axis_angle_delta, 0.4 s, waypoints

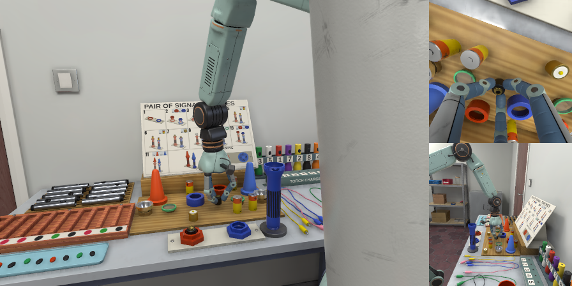R 512 -18 44, 5 -8 -100, 47 88 -5, 18, tips 0 -18 146, 11 7 146, -17 10 146. Base. Camera -134 303 351, 88 -43 -19, -45 -89 -3

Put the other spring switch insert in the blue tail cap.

position: 0.0 0.0 -1.1; rotation: 0.94 0.35 -0.03 0.1; gripper: 0.3; thumb: 0.0 0.5 -0.2; index: -0.5 -0.3 -0.3; middle: 0.5 -0.5 -0.2
base: 0.0 0.0 0.0
